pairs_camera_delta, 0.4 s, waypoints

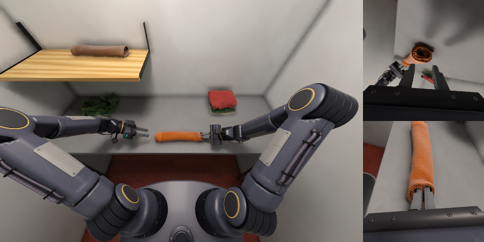R 119 90 734, -76 14 63, -2 -98 19, 4. L -202 66 697, 82 24 53, -34 -55 77, 36. Base. Head 0 52. Camera 1468, 0 -61 -79

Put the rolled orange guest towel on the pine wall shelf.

R: position x=+0 y=+0 z=+0 rotation rx=-0.1 ry=+0.1 rz=+0.0 grip=-4 | L: position x=+5 y=-6 z=-9 rotation rx=+40.4 ry=+13.9 rz=+28.9 grip=+8 | base forward=+0 left=+0 turn_left=+0.0 | head pan=+0.2 tilt=-0.1
